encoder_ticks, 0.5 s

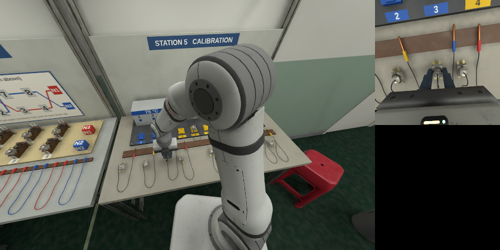R joints -47 18 127 1 35 33, 338 295 40, 0 1 -100, 22 -97 -1, 25. Torso joints 405. Base. Head 5 46. Camera 4 158 637, 69 6 -72, 9 -100 0
1519,2252,3491,2056,2446,2424,25,405,0,0,2048,2106,2575

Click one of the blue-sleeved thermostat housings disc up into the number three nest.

1565,2234,3353,2049,2605,2378,14,405,0,0,2048,2106,2575
